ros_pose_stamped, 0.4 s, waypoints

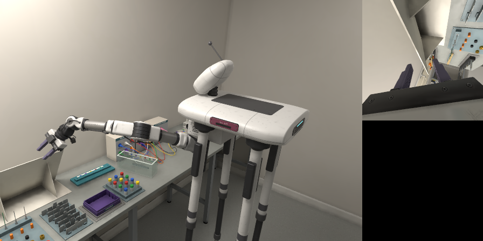R 787 593 306, 40 61 -68, -87 2 -49, 50. Base. Camera -464 1122 966, 55 -76 -35, -79 -61 6
pose: {position: {x: 0.7865, y: 0.5929, z: 0.3058}, orientation: {x: -0.699, y: 0.595, z: 0.049, w: 0.394}}
gripper: {position: 0.0504}
base: {forward: 0.0000, left: 0.0000, turn_left: 0.000}

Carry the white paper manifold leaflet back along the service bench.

pose: {position: {x: 0.7865, y: 0.5930, z: 0.3057}, orientation: {x: -0.699, y: 0.595, z: 0.049, w: 0.395}}
gripper: {position: 0.0496}
base: {forward: 0.0115, left: 0.0497, turn_left: -0.001}
